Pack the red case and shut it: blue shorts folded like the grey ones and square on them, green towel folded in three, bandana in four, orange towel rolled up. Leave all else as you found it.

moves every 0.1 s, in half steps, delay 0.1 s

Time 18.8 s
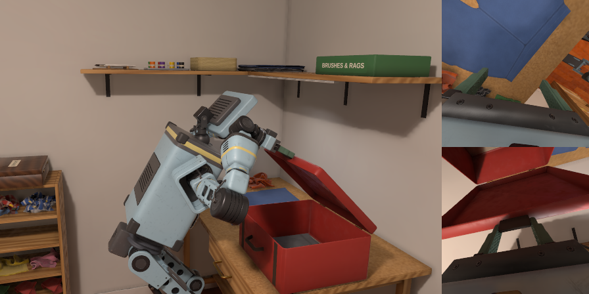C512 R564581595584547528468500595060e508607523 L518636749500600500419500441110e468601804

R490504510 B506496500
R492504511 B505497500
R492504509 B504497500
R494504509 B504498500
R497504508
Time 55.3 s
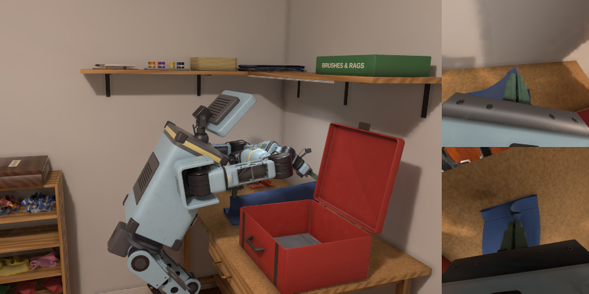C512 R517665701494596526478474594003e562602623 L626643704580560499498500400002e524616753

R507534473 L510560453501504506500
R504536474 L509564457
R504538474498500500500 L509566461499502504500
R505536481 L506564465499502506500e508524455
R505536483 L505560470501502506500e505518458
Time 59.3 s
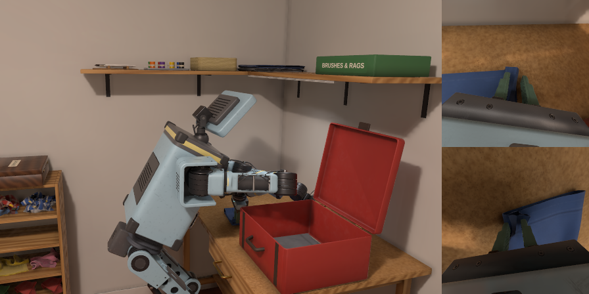C512 R519688688494597525478474594028e564616612 L632686680571571495494500400027e526634718

R503464496500500500503e501470494 L498464502500500500503
R501458494e502464490 L498456502
R501456494500500500503 L498458502500500500503
R501456494 L498458502e505474519
R501460496 L498460500
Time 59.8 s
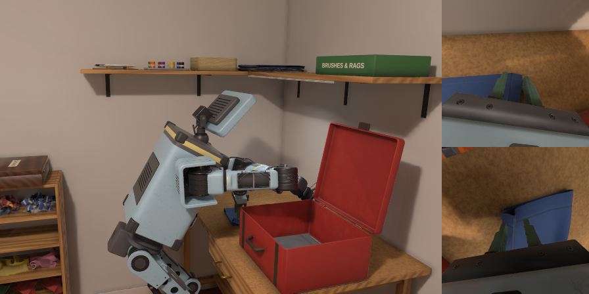C512 R520678686494597525478474594033e564608609 L631676681571571495494500400033e527629724

R500476498 L498474500
hold
R500500500
hold
L500500500
R501500496500504502500 L486496508504504503503
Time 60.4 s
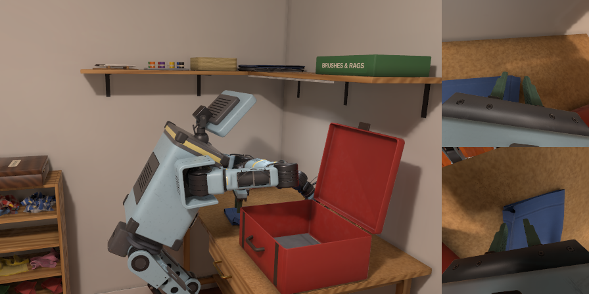C512 R520674686494597525478474594033e564606609 L631672681571571495494500400033e528627725

R504498490499516504500 L460490522511508508500
R506496489499524506503 L437484534516512513500
R506496489497526508500 L429482539516514515500
R506496487497526508500 L429484539516514515504e489474575
R508496487499526506500 L429482539518514515500
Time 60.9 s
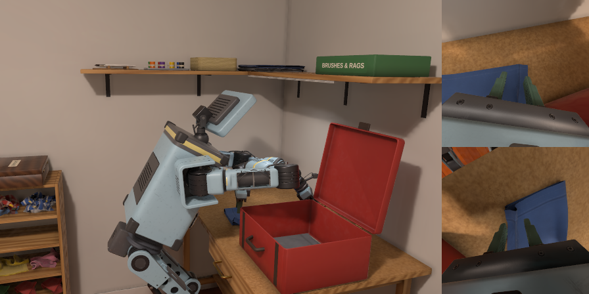C512 R521673683494597524497475597037e565606605 L617668688564577497484510402040e526623744

R508496487499526506503 L429482539518516515500
R506496487497526508500 L429482539518516515500
R504496487497526508500e498494487 L429484537518514515505
R507496485497526506500 L427482538518514515500
R507496485499526506503 L427482538518514515500
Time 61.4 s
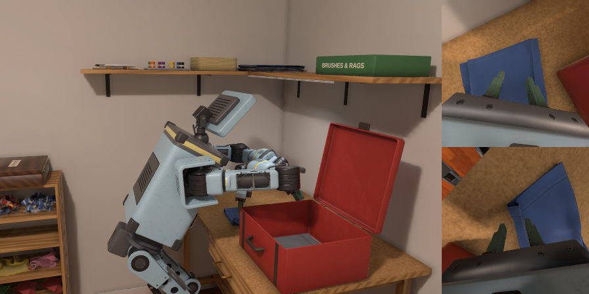C512 R523672680494597524522478595040e564606600 L597663698553585503468523408045e521616759

R506496487499526508500 L429482539518514515500
R506496489497526508500 L430482539518514515504e482468535
R506496487497526506500 L429480539518514515500
R506496487499528506503 L426490528514516515500
R506500487499532506500 L424506507508524515500
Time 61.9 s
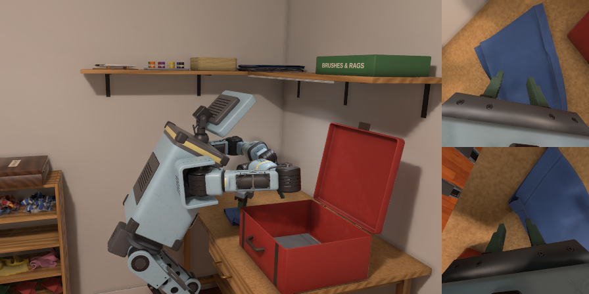C512 R525671676493597523547482587046e564607595 L578658708543590510453532418049e515609770

R506504489499534506500 L420520491501530516504
R508504489499534506500e498498487 L419524486499532516500e482506525
R508504487499534504500 L419524484500532514500e482504525
R506504487499534504500 L419524484500532514500
R506506487499534506504 L418526484500532514503
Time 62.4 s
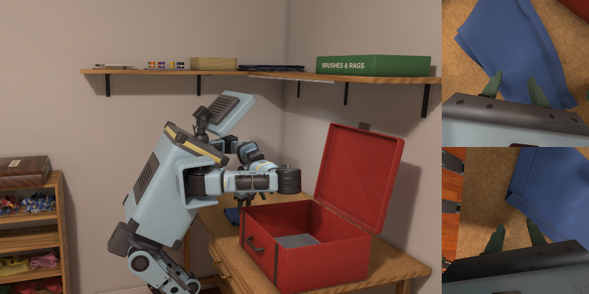C512 R527671673496597524573486567046e564607591 L556664706532595501428525436053e510611777

R508506487499534506500 L419524486500532514500
R508504487499534504504 L419522486499532516500
R506504487499534504500 L419524486499532516500
R506504489499534506500 L419524486500532514503e492508509
R506504489499534506500 L419522486498532514500
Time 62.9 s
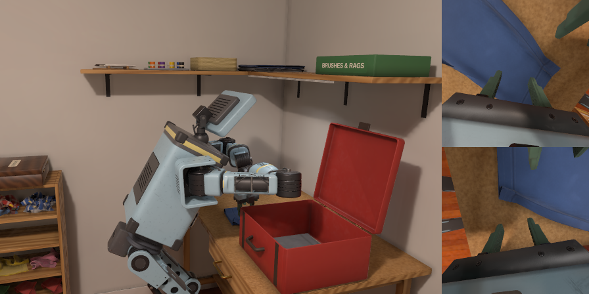C512 R529673669499597524591491540051e563609587 L533670701518598493409514461059e507615780

R506504489499528504500 L435518489498526512500
R503502494498514502500 L468510495
L492502499
hold
hold
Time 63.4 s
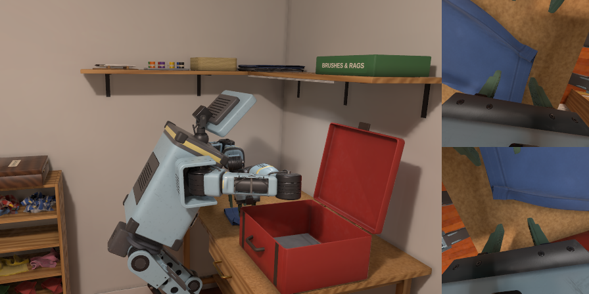C512 R530673668500597523597494524051e563610586 L522673700510599490403508475059e506617781

B500501500
L502500500500502500500 B498506500
B496514500
L497500504500500500500 B495521499
B493527499
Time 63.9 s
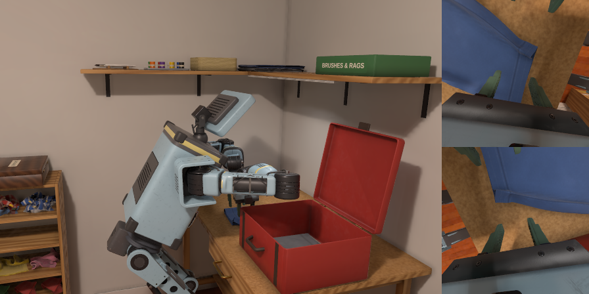C512 R527673672500597523597494525051e560610590 L520673704510599490403507476059e504617786

B492530499
B492531499
B492531499
B492529500
B494525500
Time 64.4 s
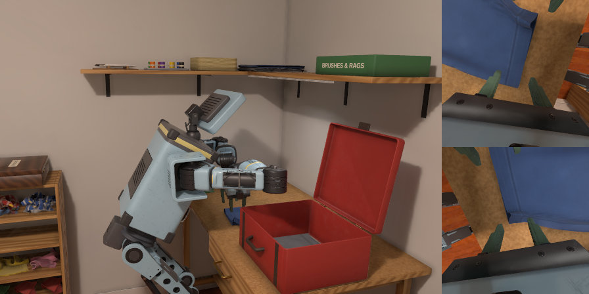C512 R518673687500597523597494524051e551610605 L511673719510599490403507476059e495617800

B495519500
B497512499
hold
hold
hold
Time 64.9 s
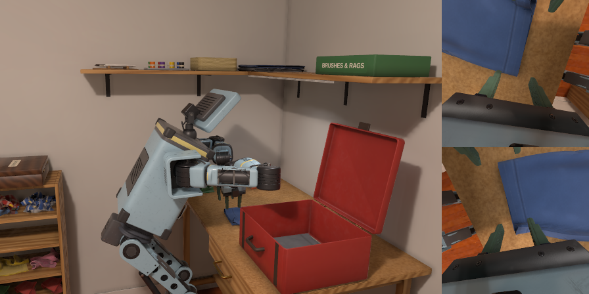C512 R515673692500597523597494524051e548610610 L508673724510599490403507476059e492617806

hold
hold
R500518502 L504518499
R502536502502500500500 L509536497
R501542504504500501500 L511544498498500500500
